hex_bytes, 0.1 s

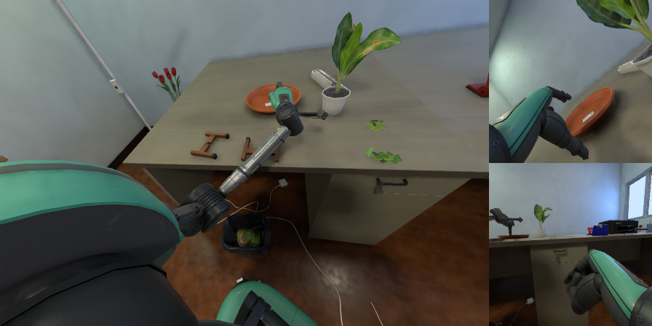R 333 502 -38, -31 57 76, 60 -51 62, 0, tips 21 44 81, 18 47 124, 7 44 75, -10 40 66, -22 39 60. L 93 346 614, -8 69 72, -4 72 -69, 96, tips 15 12 123, 23 -103 125, 6 -106 126, -10 -39 69, -21 -39 61. Base. Head 38 36. Camera 1180, -12 73 67, 99 16 0

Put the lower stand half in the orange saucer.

800800800800800800FFF8008008008008008008008008008008008008008008007BE8177987C883E7EF0D38007C47FF80D84080080083E7FF800800800800800800800800800800800
